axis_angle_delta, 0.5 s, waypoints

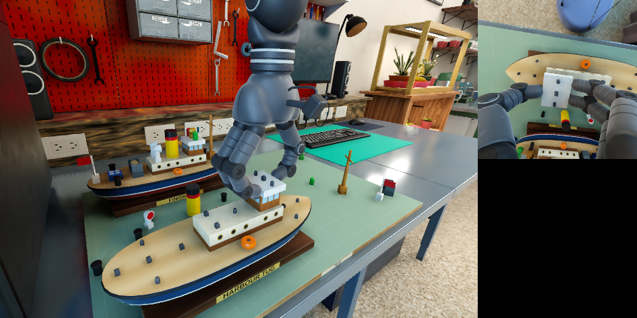R 583 -123 993, 0 0 -100, -19 98 0, 42, tips 0 -35 158, 15 31 160, -15 29 160. Camera 300 76 1174, 82 -44 -36, -47 -88 3

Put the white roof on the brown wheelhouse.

position: 0.0 0.0 -0.6; rotation: -0.05 0.01 1.00 0.8; gripper: 2.6; thumb: 0.0 1.0 -0.3; index: 0.0 -0.8 -0.2; middle: 0.0 -0.9 -0.3
